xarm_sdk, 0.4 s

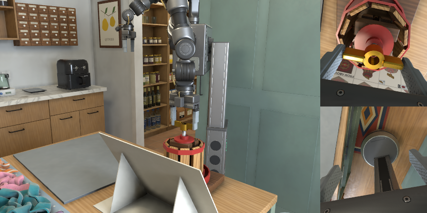R 448 -9 521, 0 0 -100, 0 -100 0, 110. L -32 631 254, 0 0 -100, -91 41 0, 90. Base. Camera -219 1647 563, 26 -94 -22, -96 -27 0
right.set_servo_cartesian([447.7, -9.5, 521.3, 180.0, -0.2, 0.1])
right.set_gripper_position(850)
left.set_servo_cartesian([-31.8, 630.9, 254.1, 179.9, 0.0, -114.3])
left.set_gripper_position(693)
base.move(0.0, 0.0, 0.0)

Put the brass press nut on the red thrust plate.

right.set_servo_cartesian([447.8, -9.7, 521.3, 180.0, -0.2, 0.1])
left.set_servo_cartesian([-31.3, 630.6, 256.0, 179.9, 0.0, -154.2])
left.set_gripper_position(616)
base.move(-0.1, 0.0, 0.0)
